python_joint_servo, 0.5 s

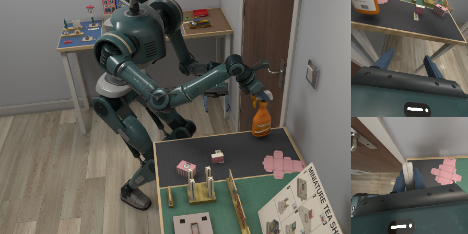R joints 69 19 -37 69 -121 84 -14, 662 -108 203, 43 44 -79, 71 -70 0, 22. L joints 12 11 -31 114 -138 62 -25, 435 -43 37, 40 -77 -50, -88 -47 0, 80. Torso joints 265. Base. Camera 1005 -1358 1060, -41 69 -59, 88 47 -6
right.servo_j([1.205, 0.324, -0.653, 1.207, -2.103, 1.462, -0.238])
right.gripper.move(0.022)
left.servo_j([0.202, 0.196, -0.541, 1.986, -2.410, 1.078, -0.435])
left.gripper.move(0.080)
torso.move(0.265)
base.move(0.000, 0.000, 0.000)

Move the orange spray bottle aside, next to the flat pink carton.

right.servo_j([1.273, 0.201, -0.691, 0.951, -2.136, 1.353, -0.308])
right.gripper.move(0.018)
left.servo_j([0.201, 0.196, -0.541, 1.987, -2.410, 1.078, -0.435])
